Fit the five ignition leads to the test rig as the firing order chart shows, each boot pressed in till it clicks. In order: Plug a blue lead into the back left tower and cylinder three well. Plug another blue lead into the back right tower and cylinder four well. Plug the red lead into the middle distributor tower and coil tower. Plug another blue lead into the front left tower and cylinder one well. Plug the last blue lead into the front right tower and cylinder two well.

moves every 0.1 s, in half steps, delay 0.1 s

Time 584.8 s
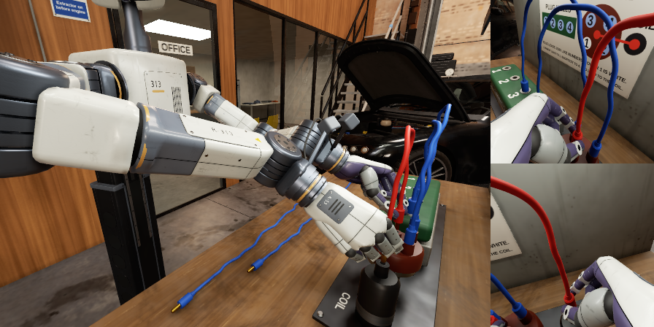C517 R555557327567571522533499405003t514535624i516559626m507546563r490543556l478542551e448500298 L574555350532573439409506459002t516465624i517441625m507455563r490457556l478458551e516539449

hold
hold
hold
hold
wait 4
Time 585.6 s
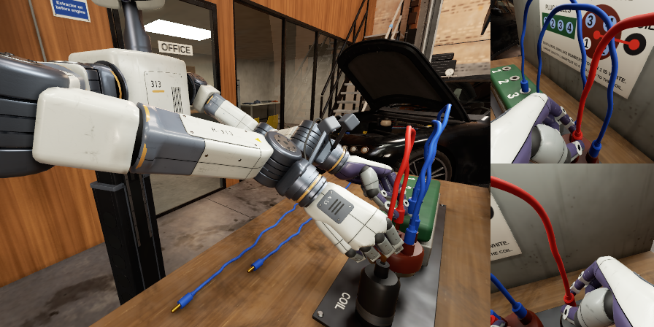C517 R555557327567571522533499405003t514535625i516559626m507546563r490543556l478542551e448500298 L574555350532573439409506459002t516465624i517441625m507455563r490457556l478458551e516539449

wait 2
R501502503 L498502499
R500504504 L496504499
hold
R500504500 L499504497
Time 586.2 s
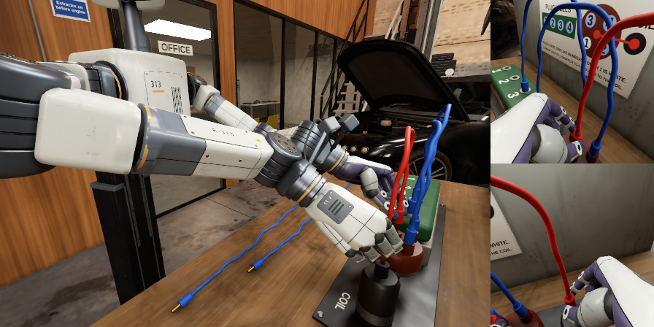C517 R555557328566571522533499405003t514535625i516559626m507546563r490543556l478542551e449500298 L573556350532573439409506459002t516465624i517441625m507455563r490457556l478458551e515539449

R500508500 L501508498
R500512500 L500512500
R500508500 L500510500
R500504500
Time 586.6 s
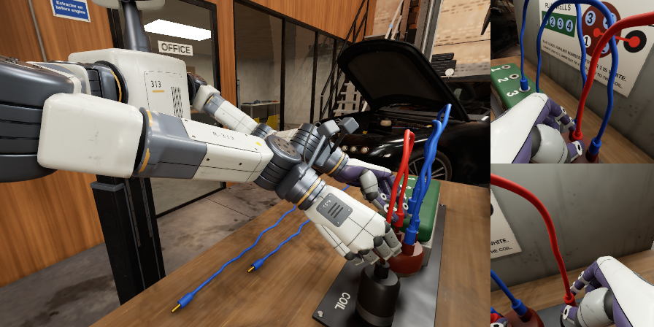C517 R555558328567571522533499405003t514535625i516559626m507546563r490543556l478542551e449501298 L573557350532573439409506459002t516465624i517441625m507455563r490457556l478458551e515539449

hold
hold
hold
hold
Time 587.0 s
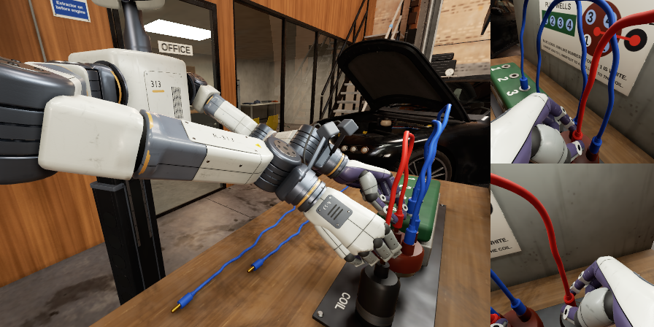C517 R555559328567571522533499405003t514535625i516559626m507546563r490543556l478542551e449501298 L573558350532573439409506459002t516465624i517441625m507455563r490457556l478458551e515540449

R500502500
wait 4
R501510498e504496501 L500510500
R501520498501500503500 L500520500499500502500
R503526499503500503500t503518494 L502528501500500504500
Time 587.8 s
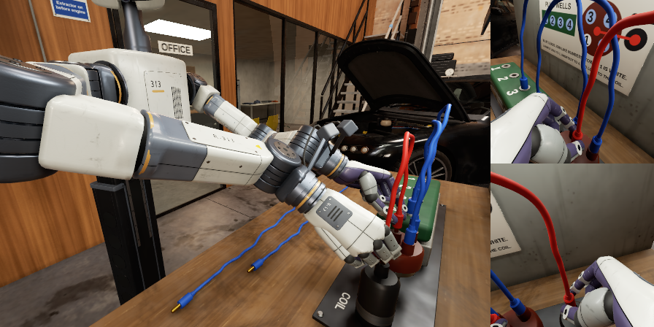C517 R555560328567571522533499405003t515535625i516559626m507546563r490543556l478542551e449501299 L573558350532573439409506459002t516465624i517441625m507455563r490457556l478458551e515540449

R503530499505500504500t502521492i503481493 L504532500500500504500
R503532499t502524490i504478491 L503534499
R500534500t501526489i505475489 L503538499
R502538501t501528487i506472487 L503540499
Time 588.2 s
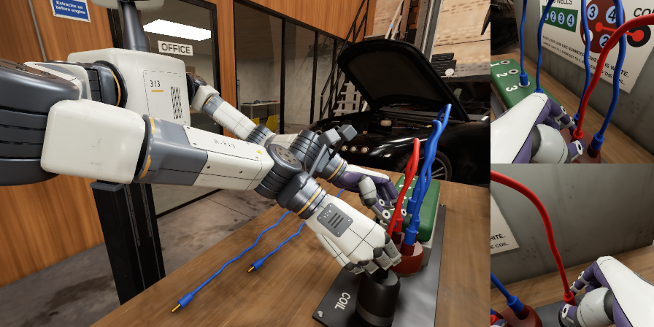C517 R555562328566571523532501405002t517536624i516559626m507546563r490543556l478542551e450502299 L573561350532572438409505459001t518464623i517440625m507455563r490457556l478458551e514541449

R504536500t501530486i506469485 L503542497e497504501
R502534501i506469485 L503538497502500505500
R502536501t501530486 L503538497
hold
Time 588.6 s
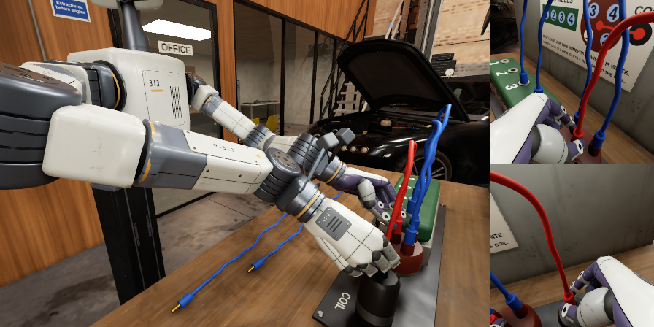C517 R555563328567571523532500405001t518536624i516559626m507546563r490543556l478542551e450503299 L573562350532572438409505460001t519464623i518440625m507455563r490457556l478458551e514541449

R503530499 L503534497
R504520500 L503522497
R504508500 L503510497
R502500501 L503502497
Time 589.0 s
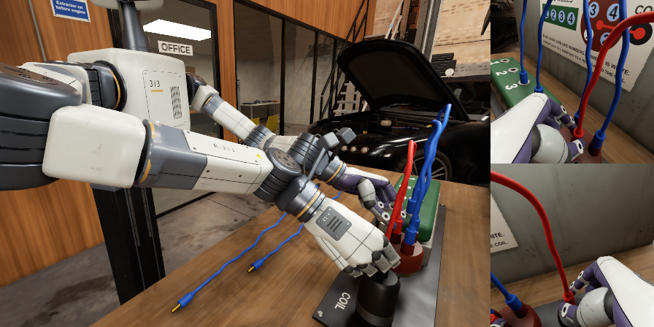C517 R555563328566571523532501405001t518536624i517559626m507546563r490543556l478542551e450503299 L573562350531572438409505460001t519464623i518440625m507455563r490457556l478458551e514541449

R502496501 L503496497
R502496501 L503496499t501473488
hold
Rt502523490i504475489 L500498500
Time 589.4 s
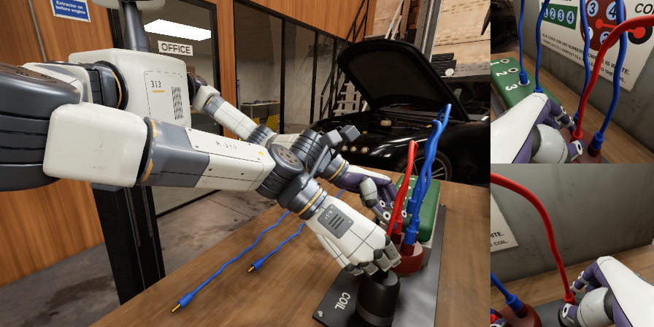C517 R555563328565572524532502405001t517536624i516559626m507546563r490543556l478542551e449503299 L574561350530573439409504459001t517464623i517440625m507455563r490457556l478458551e514540449

Rt501515495i502483494m500500499
Rt501514495i502484494
Rt502519493i503480492
R500502500t502515495i503484495e506492502
Rt501508498i501492498e504494501 L500500500t501486495i501514495
Rt499500500i500501500 Lt500501500i500501500
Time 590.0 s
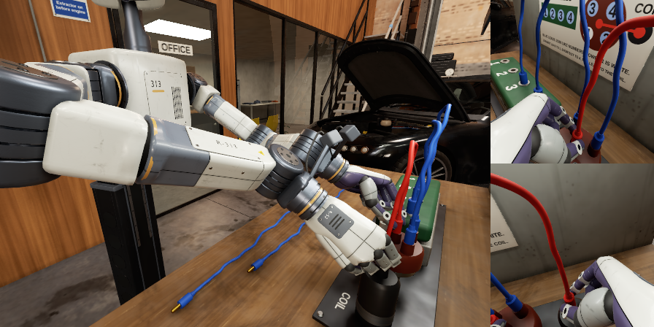C517 R555563328565572524532502405002t516535625i516559626m507546562r490543556l478542551e450502299 L573561350530573439409504459001t517464623i517440625m507455563r490457556l478458551e514540449

Rt500498500i500502500 Lt500502500i500498500
Rt500496500i500504500 Lt500503500i501496500
Rt500493499i499506499m500499503r500499502l500499501
R500502500m500500504r500496504l501497503
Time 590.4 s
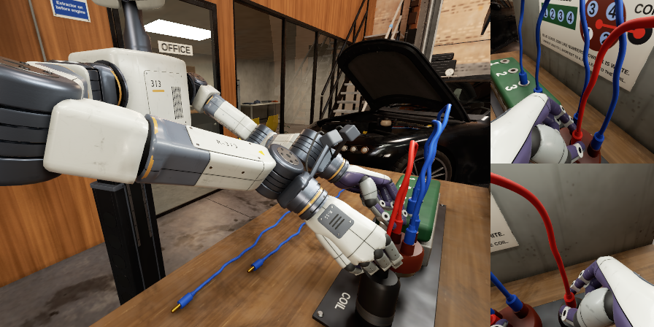C517 R555563328565572524533502405008t516532625i516563626m507546562r490543556l478542551e450501299 L574561350530573439409504460006t516467624i516436625m507455563r490457556l478458551e514540449

Rt499497500i499502500m500498508r500499505l500498504 Lt500504500i500501500m500501504r500501502l500501501
Rm499499504r500499503l500500505 Lt499504500i499500500m500502507r500502506l501502505
Ri500499500m499498505r500501504l501499505 Lt499503501m500502507r500501504l500501503
Rm500499504l501499504 Li499499501m499500506r501503504l501501505
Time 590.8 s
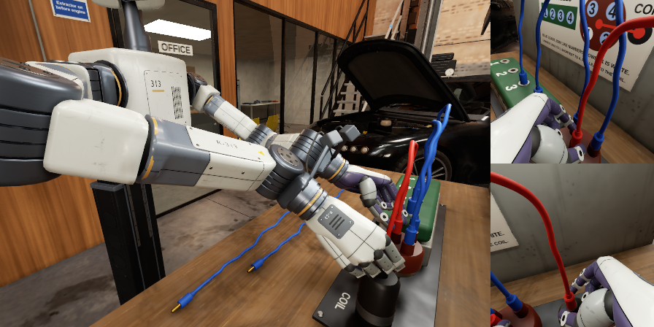C517 R555563328565572524533502405013t515527624i515567626m506544569r490541561l478540556e450502299 L573561350530573439409504460009t516471624i516436625m507457568r490458560l478460554e514540449

Rr500500503 Lr500502504l501501504
Rm500500502l500500501 Li499499500m500499503r500501505
Rm500501502r500500502l500500501 Ll500500502
R498498499r500500502 L499498502m500500502l500500501
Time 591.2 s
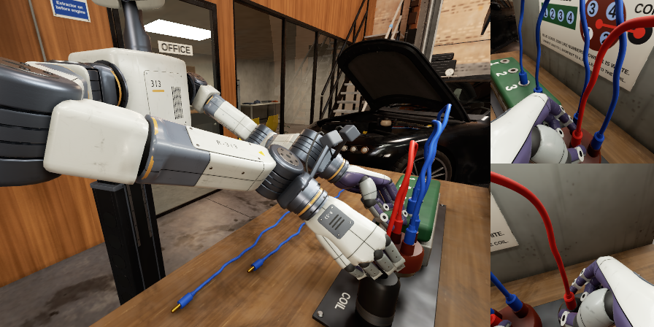C517 R555563328565572524533502405012t515527625i515566625m507542573r490541564l479539559e450502299 L574561350530573439409504460011t516472625i515434625m506457573r490460565l479461559e514540449

R485484494r500499501 L492484514
R471468491499500502500 L488468530503502499500
R460462497493496512500 L493462551514508497500
R458466509486494520500 L501466569525514497500e533484558
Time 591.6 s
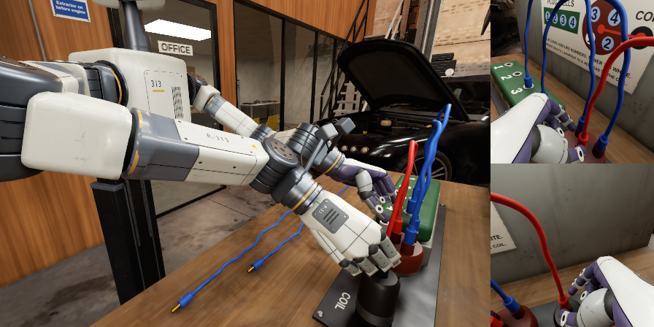C517 R552559326564573523533502405013t515527625i515566625m507543574r490540566l479539560e447500297 L572557354530574440408505461011t516472625i515434625m506457574r490460566l479461559e515541452

R461478523483492526500 L517478588529516496500e537480575
R461490534483492528500t500497500i500503500 L528488599531516497500t499506500i500495500e535480587
R461496539483492528500e520470510 L532496605531516497500e527482590
R461496540483492526500t500498500i500502500e523472511 L530494604529518496500e523478590
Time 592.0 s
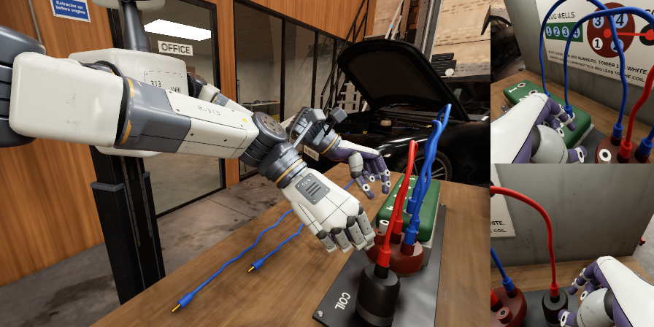C517 R542555331549585517538497408015t515526625i515568625m507543574r490540566l479539560e446494297 L575553373526584453405514473016t515475625i515431625m506457574r490460566l479461559e522538466

R463494539484492524500e526474515 L529496606529518496500e518476591
R463496539486494525500e528478515 L530496604529516496500e513474587
R463498539486494525500e531480519 L533498603529516496500e508474585
R466500538483492526500 L533500603529516496500e504470583
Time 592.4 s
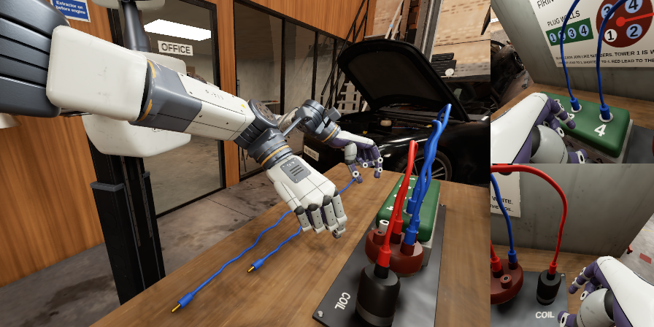C517 R534554339533594509543494410016t515525625i515569625m507543574r490540566l479539560e451488299 L581553395524592469403521488020t515478625i515429625m506457574r490460566l479461559e526533485

R467508534483492526500 L535506602530516495500
R472514532483492526500 L538512601532518495500
R476522529483492526500 L542522596532518495500
R479524526483494528500 L545526593531518497500
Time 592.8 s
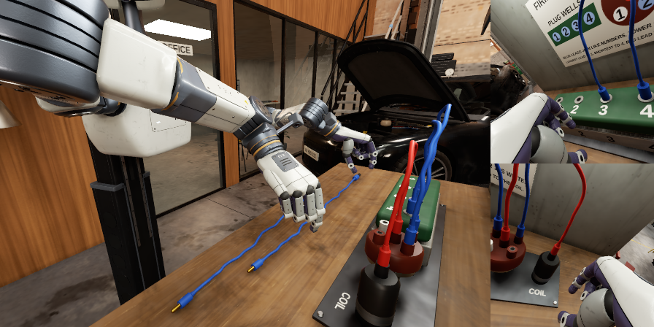C517 R527557345516599499550491414016t515525625i515569625m507543574r490540566l479539560e458486304 L589555417524596487403525505020t515478625i515429625m506457574r490460566l479461559e525527501

R480528524483494528500 L546530595532516495500e488476558
R482530525483492528500 L546530595532516495500e488474553
R482530525483492526500 L543530594530518495500
R479528526483492526500 L543530592531518497500
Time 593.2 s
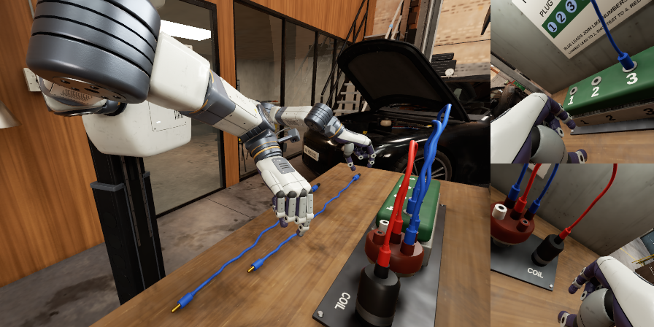C517 R522562350497599488556491417016t515525625i515569625m507543574r490540566l479539560e467486311 L598561437527596506406525522020t515478625i515429625m506457574r490460566l479461559e523523513

R479530526483492528500 L545530595532518495500
R480530524483492526500 L543530592530516495500
R480530524483492526500e541510548 L543532594530516495500
R480530524483494526500 L543532594532518495500
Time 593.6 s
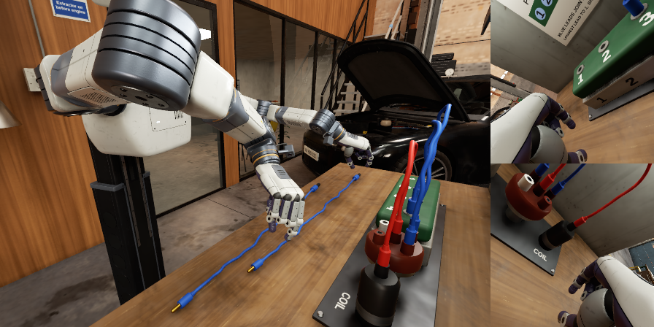C517 R517568355480595475562492422016t515525625i515569625m507543574r490540566l479539560e475488319 L607567457532592523410521539020t515478625i515429625m506457574r490460566l479461559e520520521

R480530524483494526500 L545530595532518495500e491484524
R480532524483492528500 L543530594532518495500e493486519
R482532525483492528500 L540532589532518495500e495490513
R482536523483492528500 L538536584532518495500
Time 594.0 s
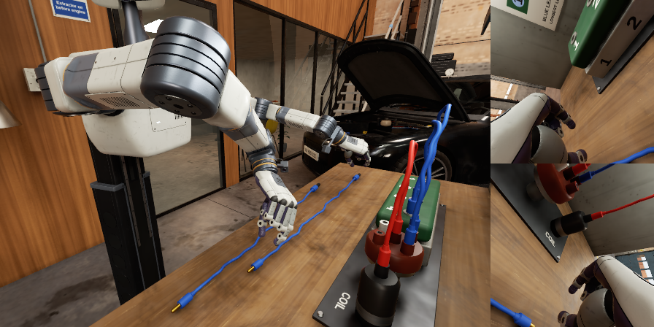C517 R512574359465586462567495426016t515525625i515569625m507543574r490540566l479539560e483492329 L616573477538584539417512554020t515478625i515429625m506457574r490460566l479461559e518517526

R484536519483492526500 L535536576532518495500
R485536518484492524500 L528536565530516495500
R488532515489494517500 L523532552521512495500
R489526511494498510500 L519526540511506498500
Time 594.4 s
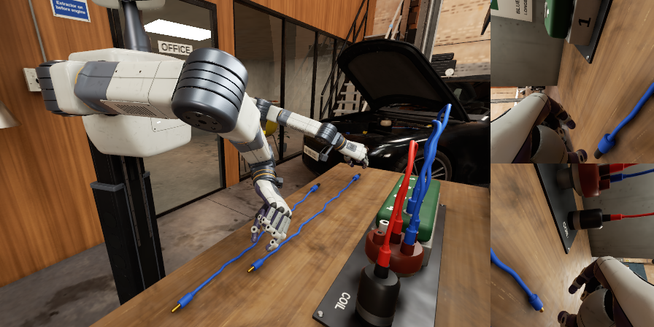C517 R508581363453573451572499430016t515525625i515569625m507543574r490540566l479539560e488498339 L623580492546572551425502566020t515478625i515429625m506457574r490460566l479461559e518517526

R494514504 L510512523504502500500
hold
R500500500 L500500500
hold
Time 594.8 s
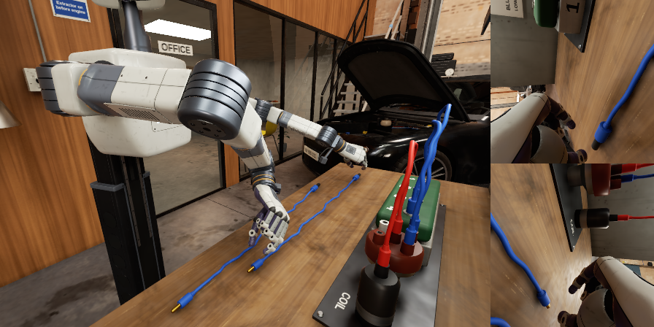C517 R507584364451571449572500430016t515525625i515569625m507543574r490540566l479539560e489501342 L625582497547571553426500567020t515478625i515429625m506457574r490460566l479461559e518518525

hold
R498520499 L496520499500502500500
R494538498 L494540498
R494548498 L496550499500502500500
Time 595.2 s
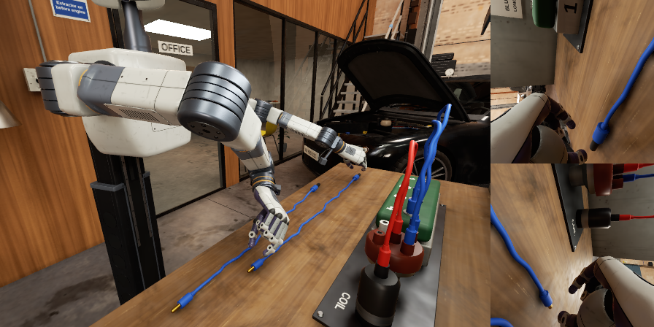C517 R507586364451571450572500430016t515525625i515569625m507543574r490540566l479539560e489502342 L625585496548571552426500568020t515478625i515429625m506457574r490460566l479461559e518519525

R499544497e501528513 L500546500
R500536500e503518514 L500536500
R500524500t500502500i500499500 L500524500t500497500
R499512502500500500500t500509498i501492498m500500499l500500499 L499512502t501490498i501507499m500500499r500500499
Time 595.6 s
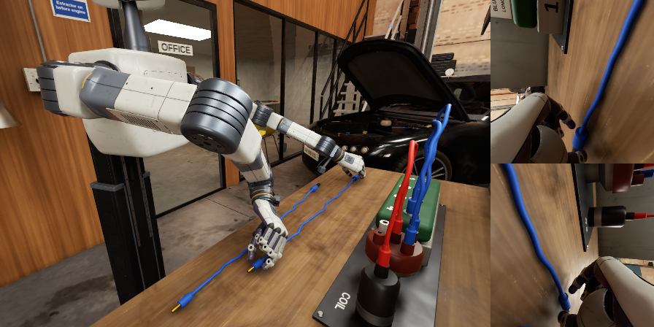C517 R506594363451571449572500430016t515525625i515569625m507543574r490540566l479539560e489508344 L625593496548571552427500568020t515478625i515429625m506457574r490460566l479461559e518524522

R500506500t500503500i500497500m499500500l501500500 L500506500t500498500i500503500m500499500r500499500
Rt501510498i501491498m500500499r500500499l500500499 Lt501491498i501508498m500500499r500500499l500500499
Rt502514496i502487496m500500497r500500497l501500497 Lt500503501i500499501m500500501r500500501l500501500
L500500500
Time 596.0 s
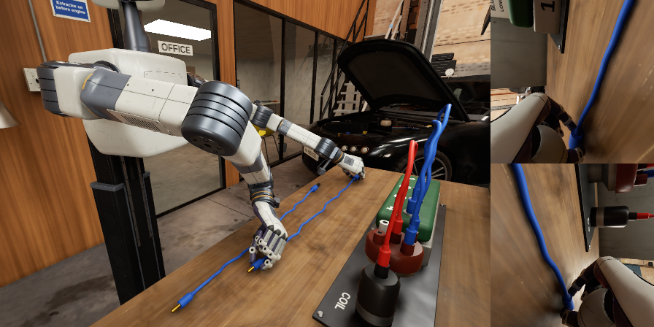C517 R506595364451571449572500430005t515533623i516561624m506543573r490540565l479539559e489509345 L625595496548571552427500568009t515470624i516435624m506457574r490460565l479461559e518525522

R500502500t502517494i503483494m500500497r500500497 Lt499503501i499501501
Rt503523491i504477490m500500497r500500497l500500498 Lt500501500i500505500
Rt503524490i504476489m500500497l500500498 Li500506500l501499500
Rt503524490i504475489m500500497r500500497l500501498 Li500506500
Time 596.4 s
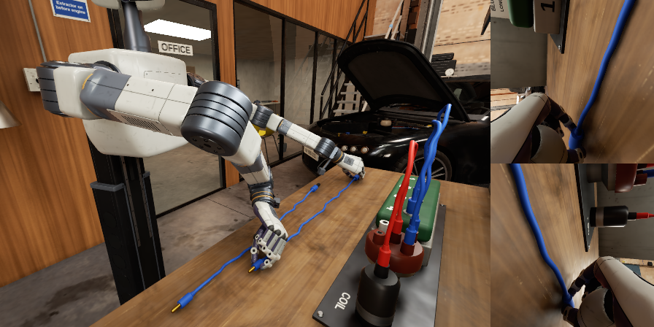C517 R506595363451571449572500430001t515536623i517560624m507543569r490540561l479539555e489509345 L625595496548571552427500568012t515473625i516436626m506457575r490460566l478462559e518525522

Rm500500497l501501498 Li500506500
Rm500500497r500501497l500501498 Li501507500
Rt504525489m500500497l500501498 Lt500494499i501507498m500500499r500500499
Lt502481495i503517493m500500497r500500497l500500498
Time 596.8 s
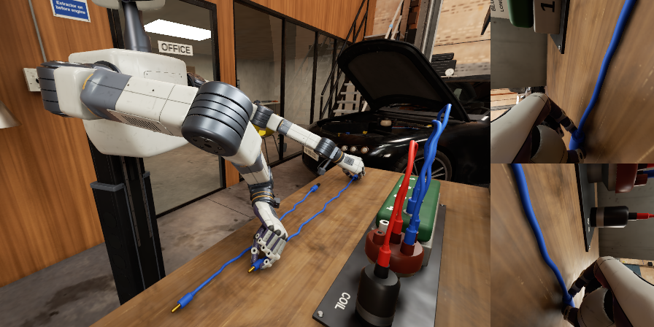C517 R506595364451571449572500430001t514536623i516560624m507544565r491540558l479540553e489509345 L625595496548571552427500568010t515474625i516442627m506457575r490460567l479461559e518525522

Rm500501498r499501499l500501499 Lt503470490i505525487
Lt503468488i505527486m500500497r500500497l500500497
Lt503469488i505528486m500500497r500500497
Rm500501500r500501499 Li505527486m500500497r500500497l501499498
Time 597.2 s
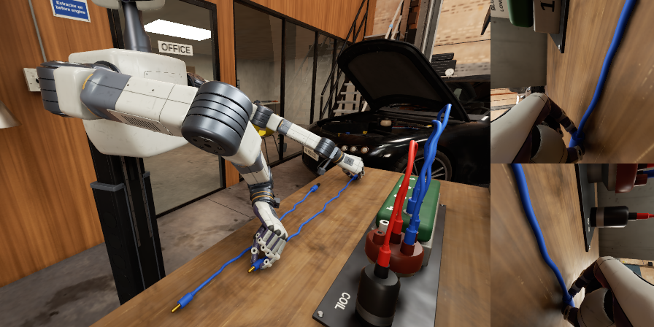C517 R506595364451571449572500430002t514536623i516560624m507544563r490541557l478541552e489509345 L625595496548571552427500568003t515469624i517445625m506457571r490460563l479460557e518525522

Lm500500497r500500497l501499498
Lm500500497r500500497l500499498
hold
R500498500 L500496500t505472489m500500497r500499497l500500498
R500480500 L501476498
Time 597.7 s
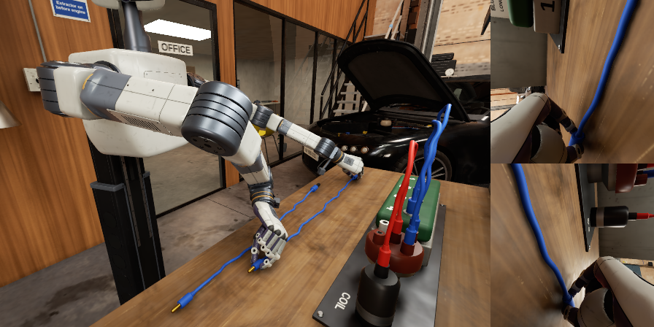C517 R506595364451571449572500430002t514536623i516560624m507545563r490542556l478541551e489509345 L625595496548571552427500568002t514468624i517445625m506456567r490460559l479459554e518525522

R501458496503502497500t504522491i504478490r500501499l500500499 L503452499497498503500m500500497l500499498
R508438490511508489500t503514496i503485495l500501499 L508432495490490509500e512454507
R515432482517514483500t502508498i500490497 L517426489481482516500t505472488m500499498r499499499l500499499
R523434475520518478500 L526428478476480518500
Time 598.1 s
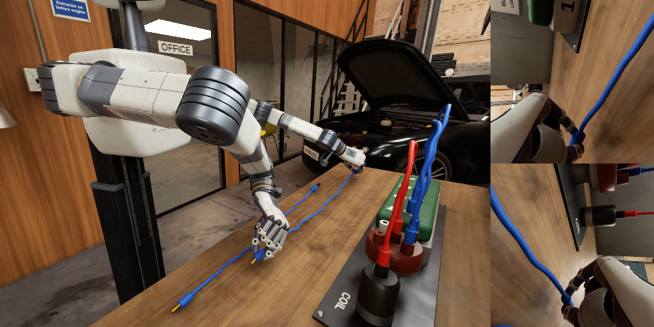C517 R508586363453576455569500428003t515535623i519560625m507545563r490543555l478542551e489504341 L626585496543575551424500565002t515468624i517445625m507456563r490459557l478458551e518520524

R529444470520520476500t503510497 L529438475473478520500
R532448472521520474500t503513496i501488496 L531444471473478520500r500498499
R534450473521518474500e468460451 L530444473471478519500
R534450473519518473500e465464452 L529444470472478517500
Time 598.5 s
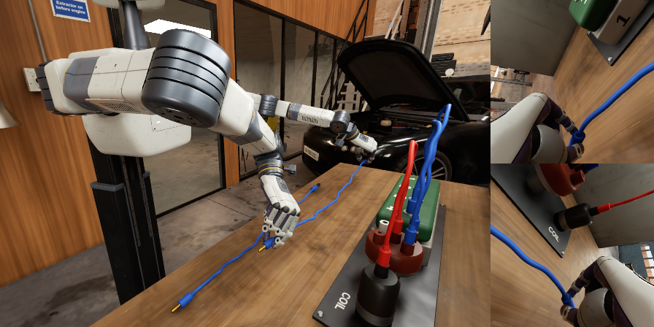C517 R514575358462588473559500419003t516534624i516560624m507545563r490543555l478542550e482495328 L631573490525588540415500552003t515468624i517445625m507455563r490457556l478458551e524513517

R534450473517520472500e465472456 L529444470471478514500
R533450476515520472500e465480458 L523448468471480514500
R534448479516520470500e468476466 L522444472469478514500
R529452486514518469500 L516446476470478512500t506472488
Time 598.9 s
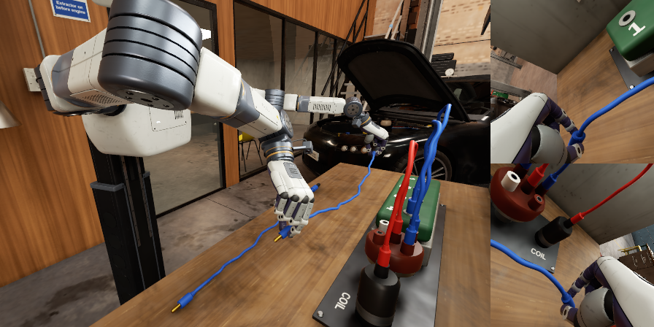C517 R522565353478597488547500412003t516535624i516560625m507545563r490543555l478542550e476489319 L636562483510597523408500539003t515468624i517445625m507455563r490457556l478458551e530508505

R524454492514518469500 L511448478469478509500
R520460497512518468500 L505456481469478509500
R518468498512518468500 L500466483467478508500
R517476500512520468500t501512496 L500476483467478507500
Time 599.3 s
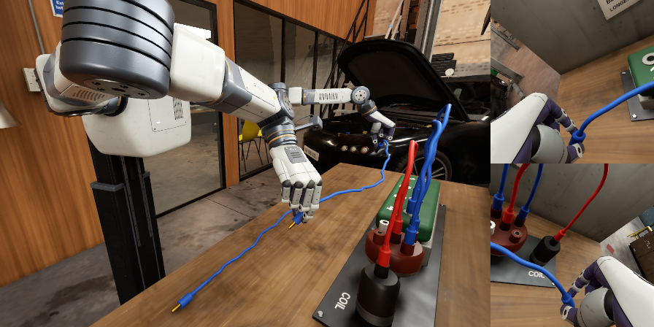C517 R528556352499600499535500406003t516535624i516560625m507545563r490543555l478542550e470485314 L637552478501600501403500523003t515468624i517445625m507455563r490457556l478458551e533503497

R518484503510520469500 L500484483468478505500
R520488504508518469500 L499490480468478505500
R522490504506518468500 L497492480466478504500
R523490502507518466500e500506500 L501490475465478501500
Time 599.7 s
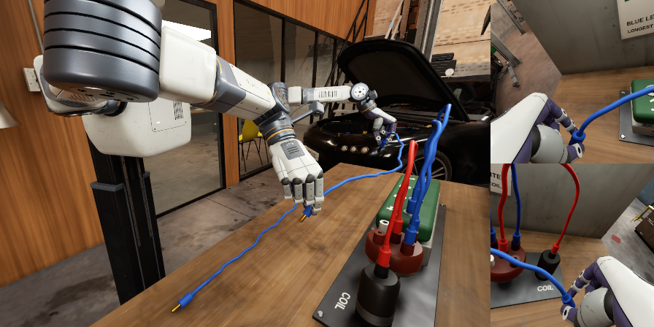C517 R532553353522598505523500403003t515535624i516560625m507545563r490543555l478542550e468487311 L637549473499598478400500508003t515468624i517445625m507455563r490457556l478458551e532503498

R525490503507520466500e505508504 L506490468466478500500
R530490501505518465500e508510507 L510492463466478500500
R533492502502518467500 L515490456467478498500
R538492506502518467500 L511492449467480498500e497512503
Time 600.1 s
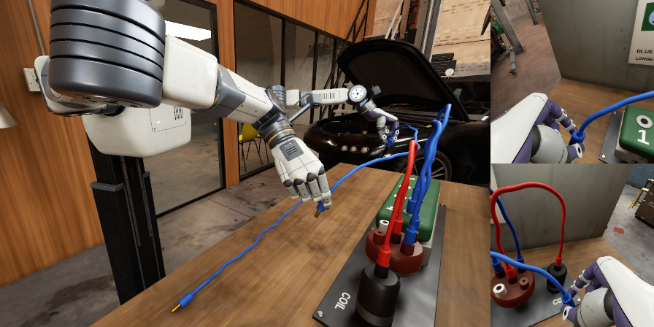C517 R539550353545589504509500400003t515535624i516560625m507545563r490543555l478542550e468488312 L639546466504589455400500492003t515468624i517445625m507455563r490457556l478458551e531506501

R544490513502520467500 L506490440465480495500
R554492521500520468500 L501492432468476494500
R564494529497522469500e546538552 L496494421471474493500t507472488e497514507
R579498533496526477500t501513496i502486496e557552569 L492500405479470494500e499516491
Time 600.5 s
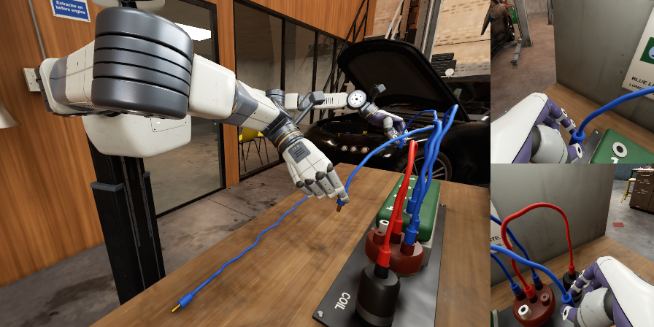C517 R550548356564577497495500400003t515535624i516560625m507545563r490543555l478542550e474492317 L640544452516577438403500476003t515468624i517445625m507455563r490457556l478458551e530510503

R589506530499528487500e559552585 L494508395486468497500e505514465
R589518515500526494500t502516495i503483494 L504518396493468497500e515512433
R580526499499522497500t502520493i503481492 L517522412496472499500
R556534488498514499500t503523491i504478490 L520532443
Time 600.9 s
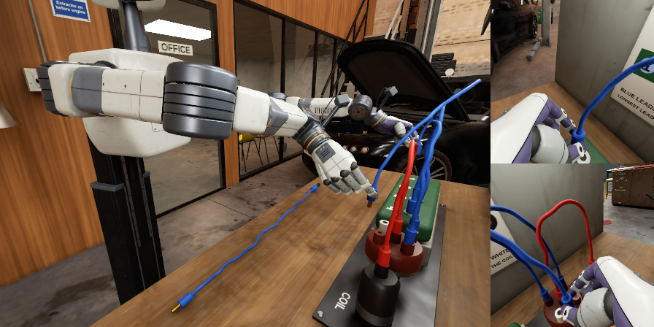C517 R567550360569571484477500403003t515535624i516560625m507545563r490543555l478542550e485501333 L641546432531571437410500456003t519468624i517445625m507455563r490457556l478458551e531512496

R531534486t503525489i505475488 L518536471500494500500t502472488i505526487
R511522489t504528488i505473487e499522504 L511524494
Rt504525490i503476489
Rt503517494i502484494m500500499
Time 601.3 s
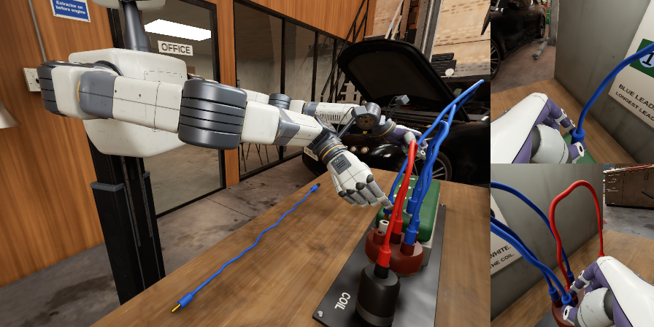C517 R573556358568571480472500404002t514535624i516559625m507545563r490543555l478542550e488506340 L644552426534571438412500452003t519468624i516445625m507455562r490457556l478458551e533514484

Rt503512496i502489496
R500500500
Lt501473488i506527486
Rt502512496m500500501
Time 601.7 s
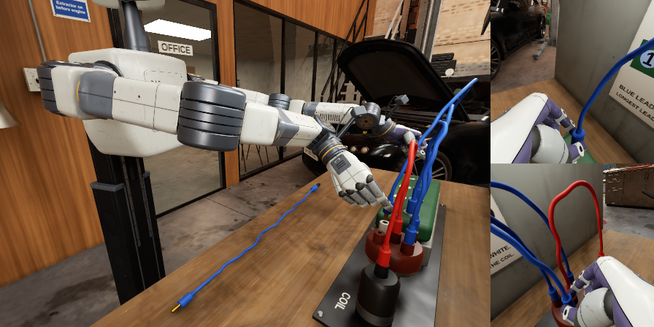C517 R573556358568571480473500404003t515535624i516560625m507545562r490543555l478542550e488507340 L644551426534571438412500452003t519468624i516445625m507455562r490457556l478458551e533514484

R500500500501500498500
R500504500498500493500 L501502503503500497500
R500506500497500490500 L503502503508500497500
L503504503508500497500t500473489
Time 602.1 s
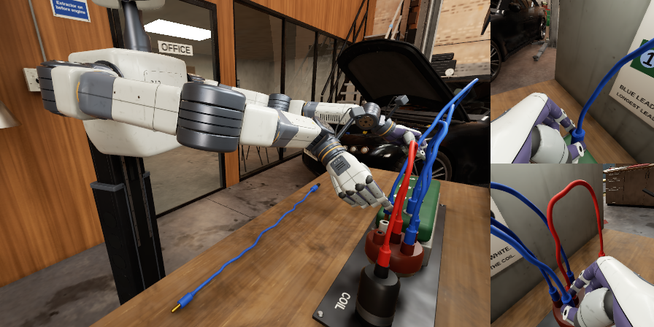C517 R573556358570568480473500404003t515535624i516560625m507545563r490543555l478542550e487507339 L644552427535571439412502452002t519467623i516444625m507455562r490457556l478458551e533514484

R500500500499500497500 L501502503506500496500
hold
hold
hold
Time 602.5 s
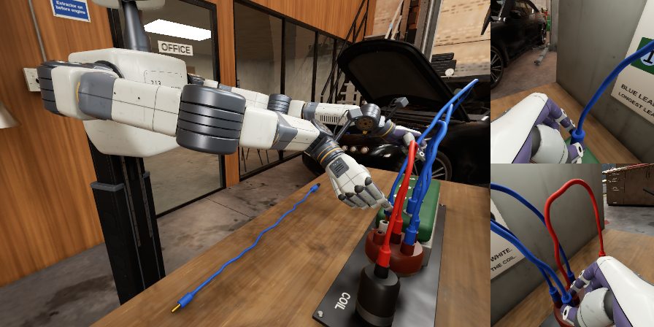C517 R573556358571567480473500404003t515535624i516560625m507545563r490543555l478542550e487508339 L645552427536573442412505452003t517468624i516444625m507455562r490457556l478458551e533514484

hold
R498502499 L501506498
R498504499 L501512498
Re498512499 L501516498
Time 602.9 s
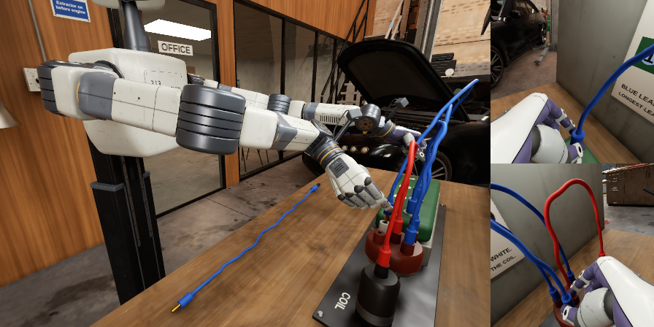C517 R573556358571567480473500404003t515535624i516560625m507545563r490543555l478542550e487508339 L645553427536573442412505452003t517468624i516444625m507455562r490457556l478458551e533514483

R500504500 L501518498
R500510500e496522500 L500518500
R500512500e497524503 L500514500
R500510500e499518504 L500508500
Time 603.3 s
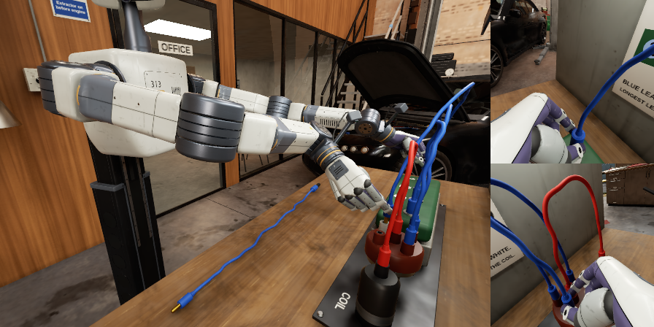C517 R573558358571567480473500404003t515535624i516560625m507545563r490543555l478542550e487511339 L645557427536573442412505452004t517469624i516444625m507455562r490457556l478458551e532516482

hold
hold
Lt501471487i506529485
hold
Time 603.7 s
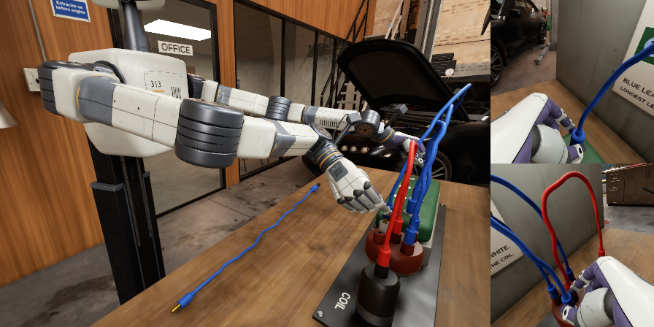C517 R573558358571567479473500404003t516535624i516560625m507545563r490543555l478542550e486513340 L645557427536573442412505452006t516470624i516443626m507455562r490457556l478458551e532516481

R500506500 L500508500
R500514500501500498500t501513496i502486495e496516500 L500522500
R500522500499500497500t501516494i503483493e496526505 L502536501
R498528499499500497500t501519493i503480492e494530504 L502542501
